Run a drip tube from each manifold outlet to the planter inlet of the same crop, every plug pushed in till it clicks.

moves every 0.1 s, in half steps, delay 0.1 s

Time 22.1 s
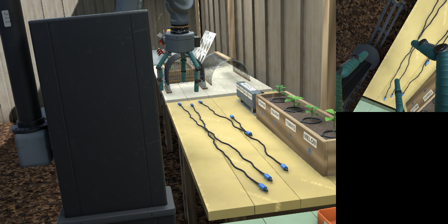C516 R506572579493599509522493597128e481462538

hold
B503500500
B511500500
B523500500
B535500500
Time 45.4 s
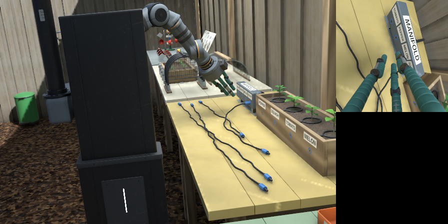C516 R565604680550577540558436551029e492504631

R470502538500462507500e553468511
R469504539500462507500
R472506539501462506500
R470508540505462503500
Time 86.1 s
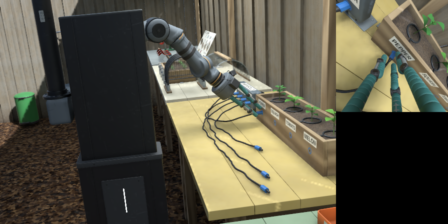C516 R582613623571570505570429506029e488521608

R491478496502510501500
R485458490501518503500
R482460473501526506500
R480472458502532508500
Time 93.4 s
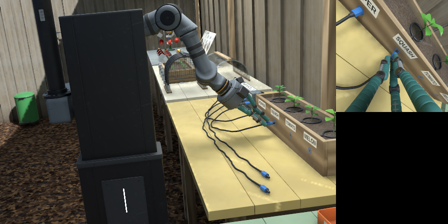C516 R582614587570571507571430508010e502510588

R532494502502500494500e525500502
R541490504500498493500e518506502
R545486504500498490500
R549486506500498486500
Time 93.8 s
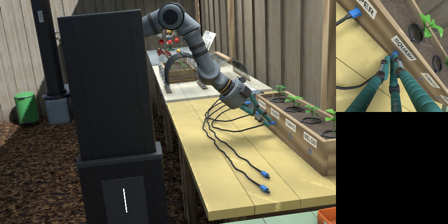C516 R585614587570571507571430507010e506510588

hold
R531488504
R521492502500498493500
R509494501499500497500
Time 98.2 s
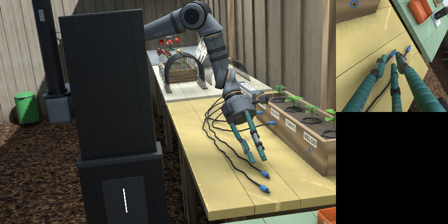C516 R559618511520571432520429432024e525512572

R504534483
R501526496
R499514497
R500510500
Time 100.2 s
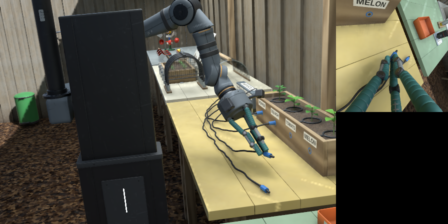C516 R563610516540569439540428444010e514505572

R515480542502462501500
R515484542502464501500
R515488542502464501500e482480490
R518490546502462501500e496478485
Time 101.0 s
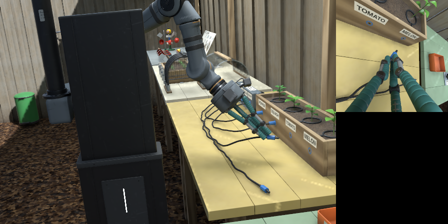C516 R569606535564571471565430472010e507497567

R516512547506462499500e503504473
R518512546503462499500
R517514543503462499500
R522518539500464500500
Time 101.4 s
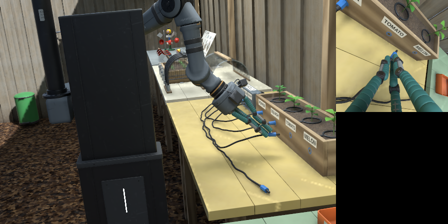C516 R573609545570571493571430490010e509499562

R528520531498468499500
R530522520498474499500
R527520511499482497500
R517512504499490497500
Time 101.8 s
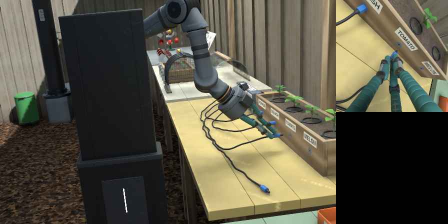C516 R579613550570571506571429505010e514505558

hold
hold
R508500503500502500500
R517500504500504500500
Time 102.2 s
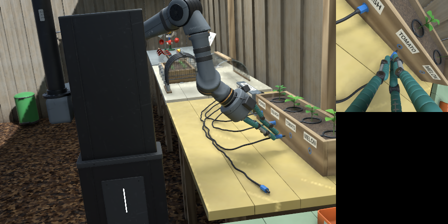C516 R581614551571570506570429506010e515506558

R519500503
R518498502498502499500
R518498502
R519500503
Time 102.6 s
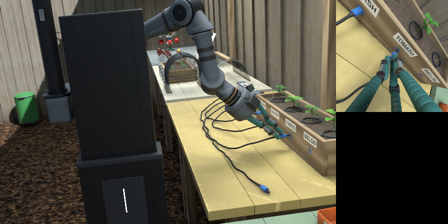C516 R585613551571570505570429505010e517506560

R523498501501500498500
R531496504501498496500
R540494505497498493500
R543492507498498492500
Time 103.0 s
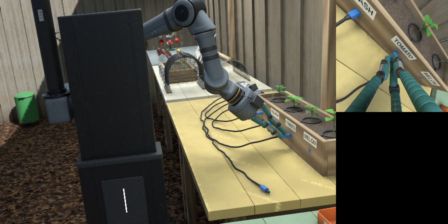C516 R587614552571571505571429505010e519507561

R546492507499496487500
R544494506498496484500
R531494504498498489500
R519494503498498496500
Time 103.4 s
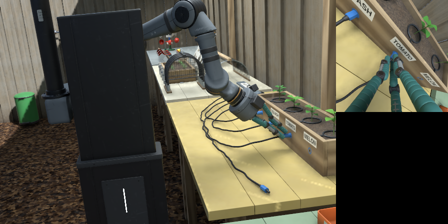C516 R588614552572569505569428505010e519508561

R509496501499498497500
R500498500501500498500
R498498499
hold
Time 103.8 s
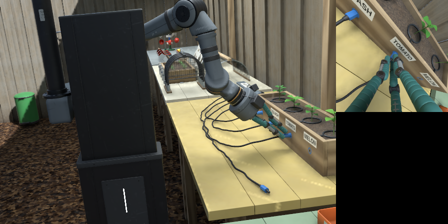C516 R588614552572569505569428505010e518507561

hold
R498498499500500500520
hold
hold
hold
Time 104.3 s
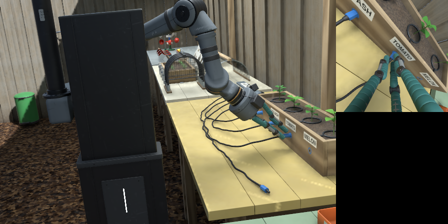C516 R588613551572569505569428505023e518507561

hold
hold
R494488498500504500500
R486468495500512500500
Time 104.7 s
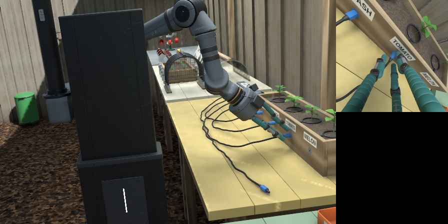C516 R587612551572569504569428504030e518506561

R480458484501522503500
R472464469503528507500
R469478457503532509500
R467490449504534512500
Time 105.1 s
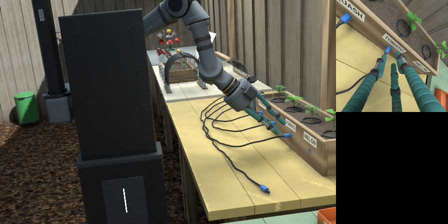C516 R581605545568572491572431489030e512497565

R466494443504534512500
R466496443502534511500
R466498443502534511500
R464498442502536508500
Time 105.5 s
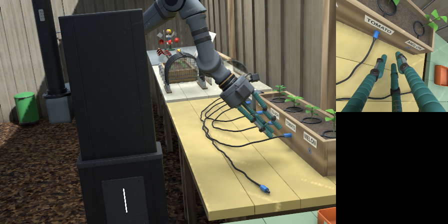C516 R573604533558578477572438468030e510493566

R464502442500536507500
R464506442499536504500
R463508441497534501500
R462510438496536499500
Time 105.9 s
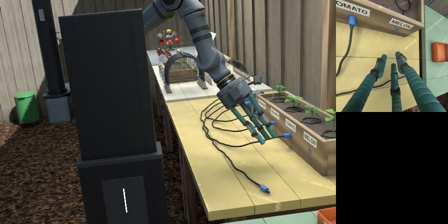C516 R565605520548580463562440450030e509494565

R464514439494536498500
R464516439491534496500
R463518441489534495500
R463518441490536493500
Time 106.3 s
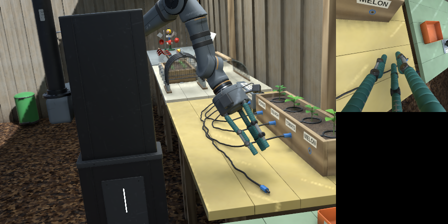C516 R557608507538576447546435439030e512498561

R468520444490534493500
R471524447492532494500
R482528454493526496500
R495534465497520498500
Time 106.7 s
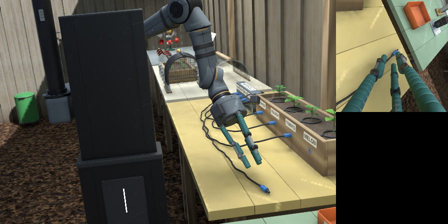C516 R551614496527571436528430434030e516506557

R502528479498514499500
R501512491
hold
hold
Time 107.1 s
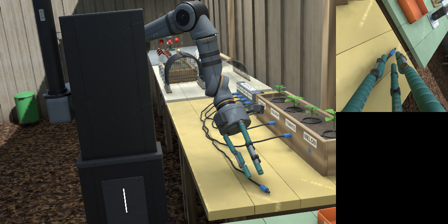C516 R551617493524571433523429433030e518510556

hold
R510508485500500500488
R516514470
R513524473
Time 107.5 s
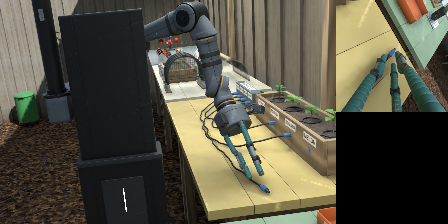C516 R552619490523571433523429433023e520512554

R507528486
R502522494
R500514500498500499500
R500510500
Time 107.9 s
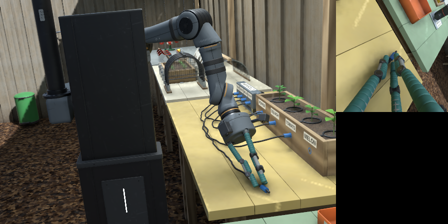C516 R553624488523571433523429433018e521516552

R500508500
hold
hold
R501506498502500501482
R502506497
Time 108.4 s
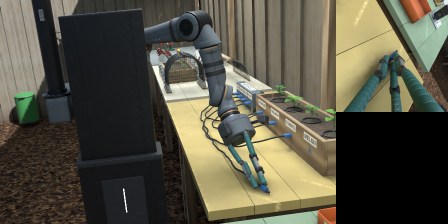C516 R553624488523570433523429434018e521517552

hold
R505504496
R502502497
R502496497500498500500
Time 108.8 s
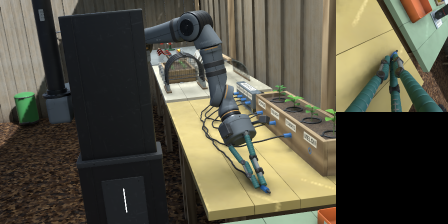C516 R553624487523571433523429433011e521517551

R502476501500494500500
R501452506500486500500
R505442513500476500500
R515444517500470500500
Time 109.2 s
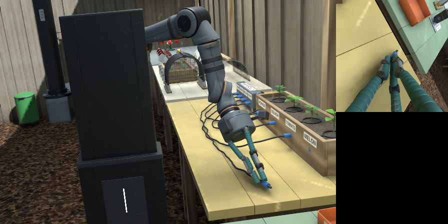C516 R554618488528571435528429435010e516509552

R523460520500466500500
R525474524502464501500
R525480527502464501500
R525482527502464501500e480484491
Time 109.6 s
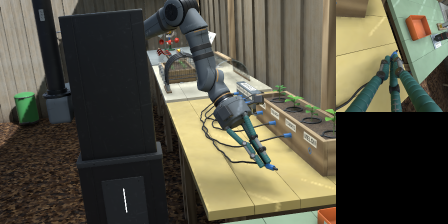C516 R559609493543571445544430445010e508503553

R525484527501464498500e489484481
R529488529501464498500e493482481
R529492529502462501500
R526494530502462501500
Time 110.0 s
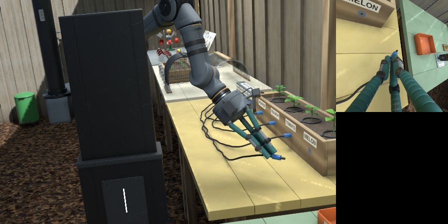C516 R564606499556571458558430458010e507500549

R524498528501464498500
R526504530501464498500
R526508530501464498500
R526510530501462498500
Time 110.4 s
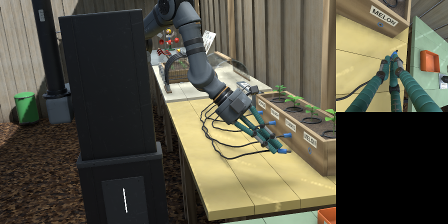C516 R570606505565572475567430475010e508500544

R526512530501462498500
R526514530501464498500
R528516526501466498500
R532520524498468499500
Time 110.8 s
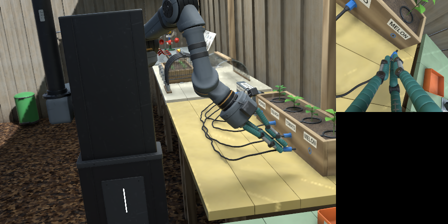C516 R576609512570571494571430494010e512503536

R532522517500474500500
R532522510500482500500
R519514503
hold
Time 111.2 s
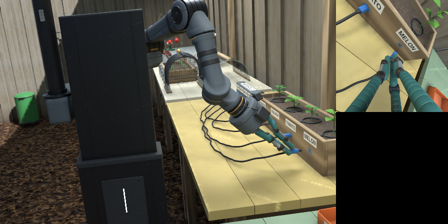C516 R583614515570571506571430506010e517508532

hold
hold
R509500501
R518500502501502498500
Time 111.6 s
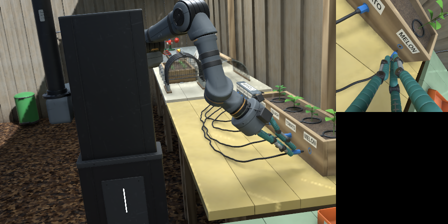C516 R583614515570571506571429506010e518508533

R521500502
R518500502
R518500502
R519500501
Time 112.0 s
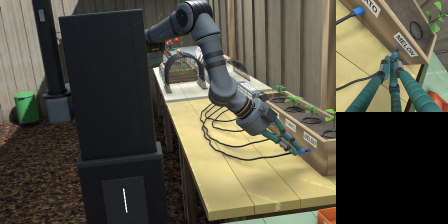C516 R587614515571570506570429505010e520509534

R524498504498500499500
R532498507499498497500
R537498510e510512514
R542496514499496494500e510516517
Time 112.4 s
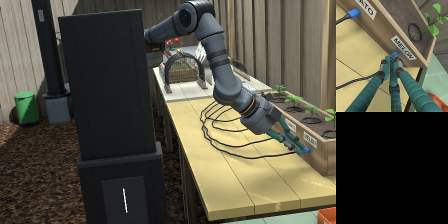C516 R590613515570571506571430505009e522510535

R539498514497496491500e509518511
R539498514499496487500
R531498511499496490500
R520498506499496497500
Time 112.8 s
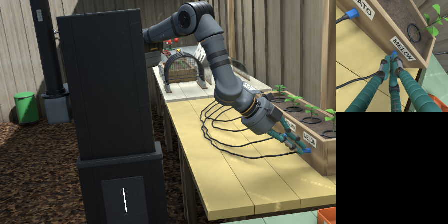C516 R591614516572570506569428505009e522511535

R509498504498498499500
R501498503500500500500
R499500502
hold
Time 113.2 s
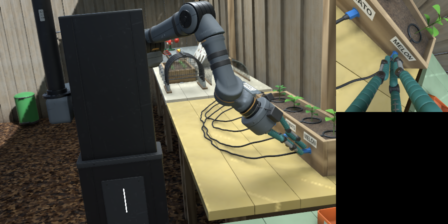C516 R591614516571570505570429505009e522510535

hold
R499500502500500500520
hold
hold
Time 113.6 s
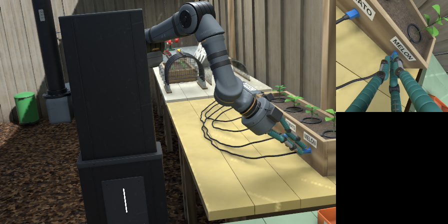C516 R591614516571570505570429505011e521510535

hold
hold
hold
R494486498
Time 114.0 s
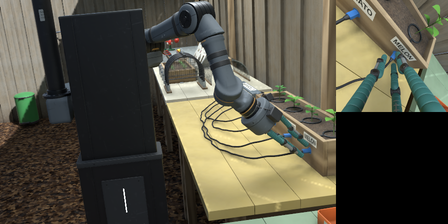C516 R590614516571570505570429505030e521510535

R484464499
R468444498501500503500
R450432495500498507500
R433428491499500509500
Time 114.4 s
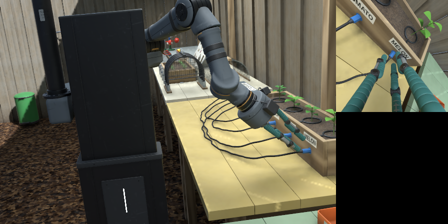C516 R585605515570571505571430505030e516498536

R425430490499500512500
R438448495501498510500
R471476497
hold
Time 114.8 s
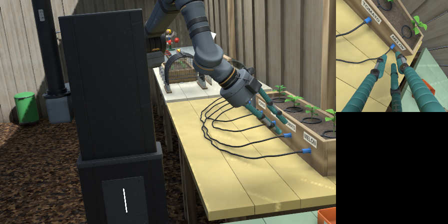C516 R572591514566575505575434506030e509486538

hold
hold
R482486498501500503540
R469474496499500504540e477472516
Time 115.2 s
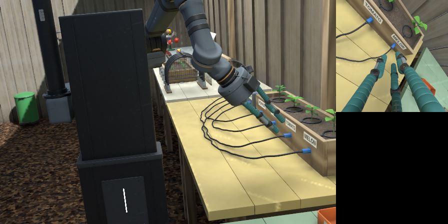C516 R571591514565576505576435506030e508484538

R460466495500500507540
R457464495500500507540
R465468495500500507540
R473478497501500506540
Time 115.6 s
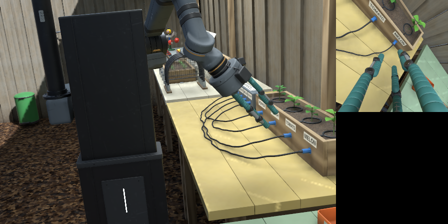C516 R563584513562579505578438506056e503477542

R484488499501500503540
hold
hold
hold
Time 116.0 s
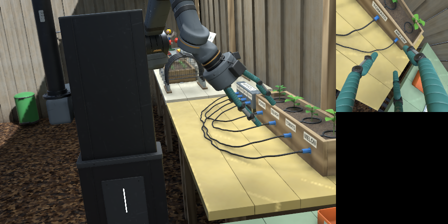C516 R560581513560580505580440506091e502475543

hold
hold
hold
hold
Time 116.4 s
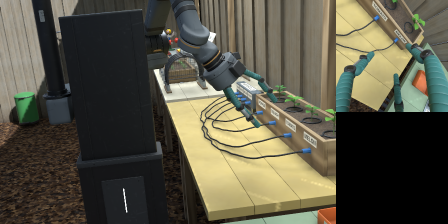C516 R560581513560580505580440506100e502476542

hold
hold
hold
hold
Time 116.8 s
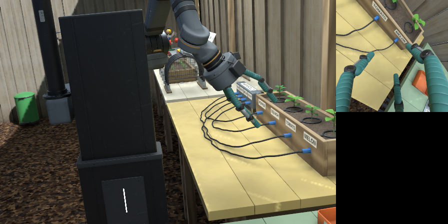C516 R560581513560580505580440506100e502476542

hold
hold
hold
hold
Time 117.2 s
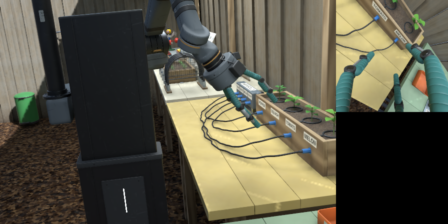C516 R560581513560580505580440506100e502476542

done
